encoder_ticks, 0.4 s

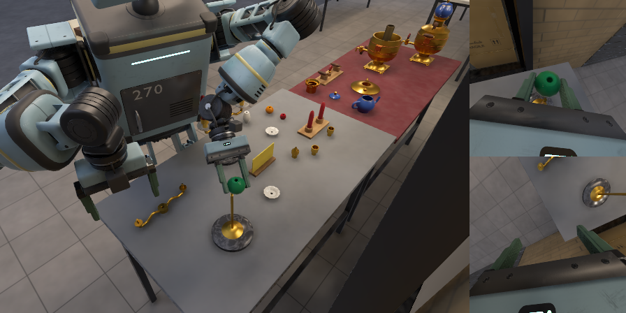R joints 106 40 -68 97 -90 110 -124, 499 -224 1097, -1 -1 -100, 0 100 -1, 110. L joints 136 11 -131 122 35 -64 -57, 507 31 1007, 78 -15 -60, -20 -98 -1, 46. Torso joints 465. Base. Camera 932 -219 1565, -64 37 -68, 50 87 0
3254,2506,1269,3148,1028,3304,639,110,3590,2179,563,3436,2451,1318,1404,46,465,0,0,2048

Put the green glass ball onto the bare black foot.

3248,2505,1269,3147,1025,3302,637,110,3575,2197,565,3430,2414,1358,1374,37,467,0,0,2048
